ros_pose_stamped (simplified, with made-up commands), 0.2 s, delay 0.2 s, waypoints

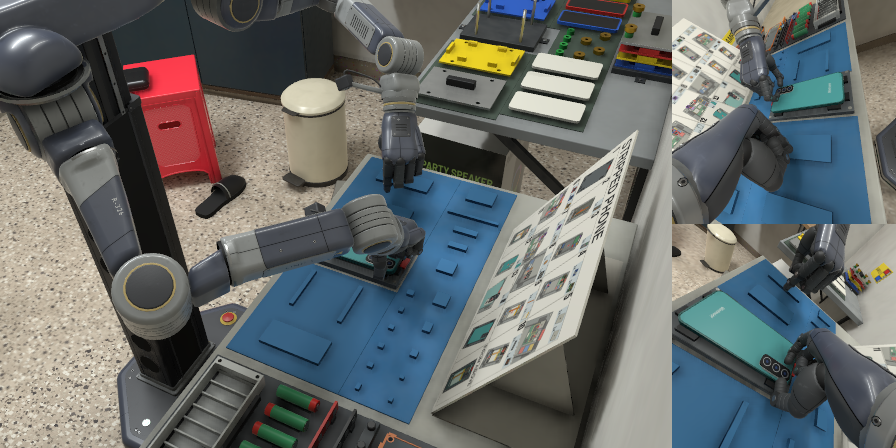R 488 15 20, -1 3 -100, -3 100 3, 11, tips 18 28 107, 17 66 108, 7 43 70, -10 41 61, -22 41 55. L 419 172 54, -5 -9 -99, -51 86 -5, 0, tips 21 -44 81, 17 -48 125, 6 -44 74, -10 -40 66, -22 -39 60. Base. Camera 798 -706 834, -36 64 -67, 89 46 -5
right_pose: {position: {x: 0.4885, y: 0.0145, z: 0.0196}, orientation: {x: 0.016, y: -1.000, z: -0.016, w: 0.006}}
right_gripper: {position: 0.0113}
right_thumb: {thumb_x: 0.0177, thumb_y: 0.0280, thumb_z: 0.1065}
right_index: {index_x: 0.0174, index_y: 0.0660, index_z: 0.1079}
right_middle: {middle_x: 0.0067, middle_y: 0.0425, middle_z: 0.0700}
right_ring: {ring_x: -0.0099, ring_y: 0.0407, ring_z: 0.0611}
right_little: {little_x: -0.0219, little_y: 0.0407, little_z: 0.0554}
left_pose: {position: {x: 0.4188, y: 0.1724, z: 0.0542}, orientation: {x: 0.262, y: -0.964, z: 0.036, w: 0.035}}
left_gripper: {position: 0.0000}
left_thumb: {thumb_x: 0.0210, thumb_y: -0.0442, thumb_z: 0.0805}
left_index: {index_x: 0.0174, index_y: -0.0477, index_z: 0.1245}
left_middle: {middle_x: 0.0063, middle_y: -0.0436, middle_z: 0.0743}
left_ring: {ring_x: -0.0096, ring_y: -0.0405, ring_z: 0.0664}
left_little: {little_x: -0.0221, little_y: -0.0388, little_z: 0.0598}
base: {forward: 0.0000, left: 0.0000, turn_left: 0.000}

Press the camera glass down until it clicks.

right_pose: {position: {x: 0.4890, y: 0.0127, z: 0.0271}, orientation: {x: 0.012, y: -1.000, z: -0.015, w: 0.004}}
right_gripper: {position: 0.0121}
right_index: {index_x: 0.0175, index_y: 0.0657, index_z: 0.1079}
right_middle: {middle_x: 0.0057, middle_y: 0.0435, middle_z: 0.0740}
right_ring: {ring_x: -0.0099, ring_y: 0.0408, ring_z: 0.0631}
right_little: {little_x: -0.0215, little_y: 0.0398, little_z: 0.0592}
left_pose: {position: {x: 0.4302, y: 0.1426, z: 0.0530}, orientation: {x: 0.262, y: -0.964, z: 0.036, w: 0.035}}
left_thumb: {thumb_x: 0.0212, thumb_y: -0.0437, thumb_z: 0.0808}
left_index: {index_x: 0.0176, index_y: -0.0476, index_z: 0.1243}
left_middle: {middle_x: 0.0063, middle_y: -0.0434, middle_z: 0.0747}
left_ring: {ring_x: -0.0096, ring_y: -0.0405, ring_z: 0.0663}
left_little: {little_x: -0.0223, little_y: -0.0385, little_z: 0.0603}
base: {forward: -0.0006, left: 0.0002, turn_left: 0.000}
